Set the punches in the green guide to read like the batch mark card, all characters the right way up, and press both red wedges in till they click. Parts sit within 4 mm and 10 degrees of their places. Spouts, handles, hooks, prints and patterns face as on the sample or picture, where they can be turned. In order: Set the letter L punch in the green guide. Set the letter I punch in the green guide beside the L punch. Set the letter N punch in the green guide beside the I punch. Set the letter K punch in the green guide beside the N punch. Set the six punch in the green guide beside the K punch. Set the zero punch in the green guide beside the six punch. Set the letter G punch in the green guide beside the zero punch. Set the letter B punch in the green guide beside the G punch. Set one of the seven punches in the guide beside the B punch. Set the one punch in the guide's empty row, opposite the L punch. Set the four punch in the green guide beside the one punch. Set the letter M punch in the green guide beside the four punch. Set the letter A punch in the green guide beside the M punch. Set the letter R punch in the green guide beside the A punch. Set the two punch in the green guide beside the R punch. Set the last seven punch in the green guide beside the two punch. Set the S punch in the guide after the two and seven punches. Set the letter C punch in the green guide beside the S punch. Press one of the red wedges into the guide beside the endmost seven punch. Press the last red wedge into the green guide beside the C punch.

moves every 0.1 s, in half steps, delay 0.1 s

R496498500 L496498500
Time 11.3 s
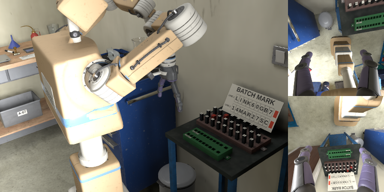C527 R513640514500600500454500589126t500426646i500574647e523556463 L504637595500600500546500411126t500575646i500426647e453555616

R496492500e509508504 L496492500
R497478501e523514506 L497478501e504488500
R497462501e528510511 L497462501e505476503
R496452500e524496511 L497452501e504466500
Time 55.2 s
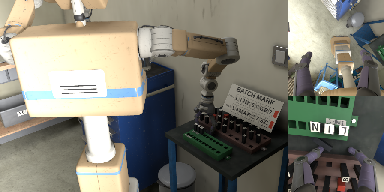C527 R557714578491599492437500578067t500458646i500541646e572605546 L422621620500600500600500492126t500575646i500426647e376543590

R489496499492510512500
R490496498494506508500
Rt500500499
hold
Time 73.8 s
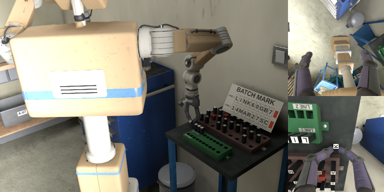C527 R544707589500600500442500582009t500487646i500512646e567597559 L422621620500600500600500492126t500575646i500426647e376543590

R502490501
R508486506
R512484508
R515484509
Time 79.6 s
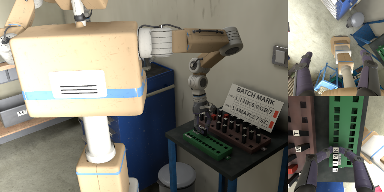C527 R554704560510598485418500443009t500486646i500512646e574595547 L422621620500600500600500492126t500575646i500426647e376543590

R498490499t500497500i500503500
R499476497
R499464497
R508462502502500501500i500502500
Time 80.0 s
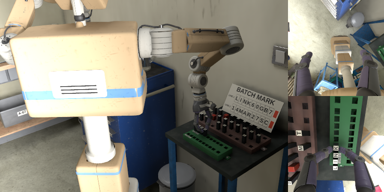C527 R554701560510598485418500443015t500483646i500515647e575594546 L422621620500600500600500492126t500575646i500426647e376543590

R523468506
R547480513505500504500
R565492521507500508500i500501500
R579496525507500510500
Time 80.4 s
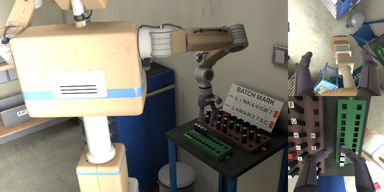C527 R562696563507599488418499443017t500483646i500516647e578591539 L422621620500600500600500492126t500575646i500426647e376543590

R584498528508500510500
R584496528509500509500
R577496525509500509500
R563498520508500506500
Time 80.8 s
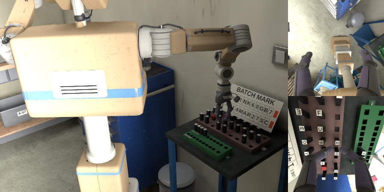C527 R580696569499600493418496443017t500483646i500517647e579589533 L422621620500600500600500492126t500575646i500426647e376543590

R544502514507500503500
R523520506504500502500
R509538500e489516533
R501536498
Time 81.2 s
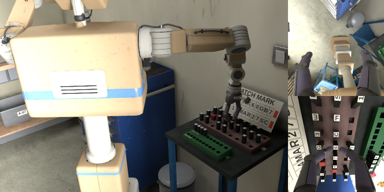C527 R589700572496600497418495443017t500483646i500517647e579591536 L422621620500600500600500492126t500575646i500426647e376543590

R496524498
R497512497
hold
R496496498
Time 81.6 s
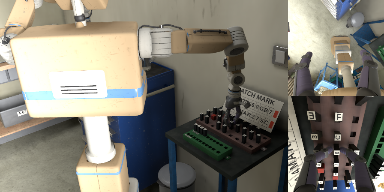C527 R589706572496600497418495443017t500483646i500517647e577594539 L422621620500600500600500492126t500575646i500426647e376543590

hold
Rt500505500i500495500
hold
Rt500505500i500495500
Rt500501499i500498499
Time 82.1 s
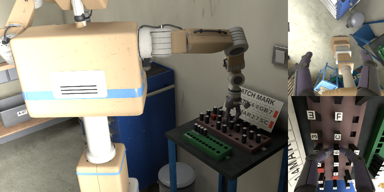C527 R589705572496600497418495443012t500486646i500514647e577594539 L422621620500600500600500492126t500575646i500426647e376543590

Rt500513494i500480491
Rt500525486i500464477
R497494497t500532479i500455466
R497478497i500456467
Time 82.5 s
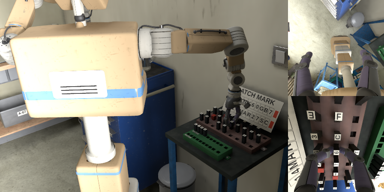C527 R589705572496600497418495443008t500488645i500512646e577594539 L422621620500600500600500492126t500575646i500426647e376543590

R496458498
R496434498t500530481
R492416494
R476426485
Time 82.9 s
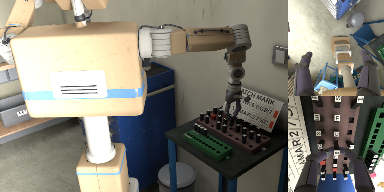C527 R589695572496600497418496443007t500489645i500512646e579590535 L422621620500600500600500492126t500575646i500426647e376543590

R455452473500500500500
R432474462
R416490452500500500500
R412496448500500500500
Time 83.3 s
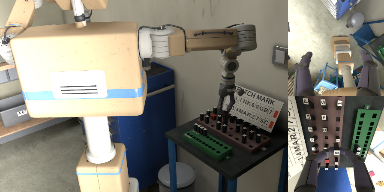C527 R578686566497600498418496443007t500489645i500512646e581586524 L422621620500600500600500492126t500575646i500426647e376543590

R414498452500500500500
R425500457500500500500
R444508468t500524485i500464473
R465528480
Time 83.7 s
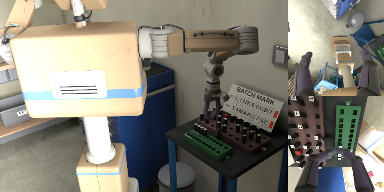C527 R561687557498600499418498443000t500495642i500505643e581587517 L422621620500600500600500492126t500575646i500426647e376543590

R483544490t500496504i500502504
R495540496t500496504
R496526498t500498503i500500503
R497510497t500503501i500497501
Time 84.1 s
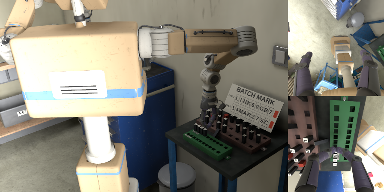C527 R558696555497600498418497443000t500492646i500507646e581589522 L422621620500600500600500492126t500575646i500426647e376543590

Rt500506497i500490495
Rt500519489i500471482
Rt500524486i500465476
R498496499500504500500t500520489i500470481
